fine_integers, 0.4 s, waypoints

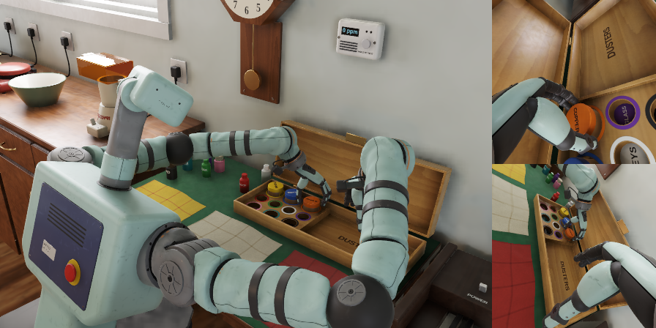R 480 -350 202, 0 0 -100, 70 72 0, 81, tips 13 -10 103, 18 89 104, 3 90 105. L 680 -107 47, 0 0 -100, -56 83 0, 53, tips 13 -6 105, 18 -72 106, 3 -72 105. Base. Camera -282 -744 733, 66 61 -45, 68 -73 0
48044,-34961,20226,11786,29097,30,8060,1261,-1035,10330,1783,8899,10428,339,8963,10528,67955,-10735,4724,-9174,30013,-14,5331,1257,-640,10476,1789,-7231,10564,305,-7231,10548,0,0,0

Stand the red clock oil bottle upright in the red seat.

48058,-34929,20225,11789,29092,24,8060,1258,-1031,10331,1784,8895,10429,337,8960,10529,67963,-10738,5651,-9175,30014,-20,5379,1264,-583,10473,1784,-7292,10560,310,-7275,10550,-10,7,0
